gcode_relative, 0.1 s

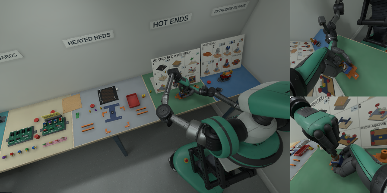R 495 100 34, 0 86 -52, 100 0 1, 21, tips 15 21 124, 14 71 125, 6 45 63, -10 43 56, -22 42 51. L 500 103 83, 0 0 -100, 39 92 0, 1, tips 16 -34 124, 16 -57 125, 6 -44 64, -10 -41 57, -21 -41 52. Base. Camera -86 590 1061, 54 -15 -83, -31 -95 -3

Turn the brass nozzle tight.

T1 G91 G1 X0.0 Y0.0 Z0.0 A0.0 B0.0 C0.0 S5.8
T1 M100 (thumb) -1.4 -0.1 0.0
T2 G91 G1 X-0.1 Y-0.1 Z-0.3 A0.0 B-0.1 C-11.4 S0.0
